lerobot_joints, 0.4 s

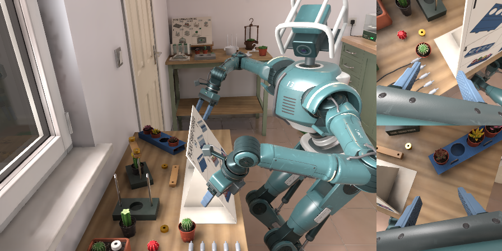R joints 99 73 -95 133 74 -68 -136, 424 -238 920, 47 16 -87, 34 -94 1, 75. L joints 63 76 -52 94 -77 78 -37, 488 387 929, 31 -40 -86, -78 -62 0, 75. Torso joints 304. Base. Camera 623 1082 1475, -9 -91 -41, -99 13 -6
{"right_j1.pos": 99.3, "right_j2.pos": 73.4, "right_j3.pos": -95.5, "right_j4.pos": 133.0, "right_j5.pos": 73.9, "right_j6.pos": -68.4, "right_j7.pos": -136.5, "right_grip.pos": 68, "left_j1.pos": 62.8, "left_j2.pos": 76.3, "left_j3.pos": -52.0, "left_j4.pos": 93.9, "left_j5.pos": -77.5, "left_j6.pos": 77.6, "left_j7.pos": -36.7, "left_grip.pos": 68, "t1.pos": 304.5, "forward.pos": 0.0, "left.pos": 0.0, "turn_left.pos": 0.0}

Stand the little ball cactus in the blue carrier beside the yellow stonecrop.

{"right_j1.pos": 99.4, "right_j2.pos": 73.4, "right_j3.pos": -95.5, "right_j4.pos": 133.1, "right_j5.pos": 73.9, "right_j6.pos": -68.4, "right_j7.pos": -136.5, "right_grip.pos": 68, "left_j1.pos": 62.3, "left_j2.pos": 63.4, "left_j3.pos": -53.8, "left_j4.pos": 73.7, "left_j5.pos": -79.8, "left_j6.pos": 78.5, "left_j7.pos": -55.1, "left_grip.pos": 68, "t1.pos": 304.5, "forward.pos": -0.1, "left.pos": -0.1, "turn_left.pos": 0.0}
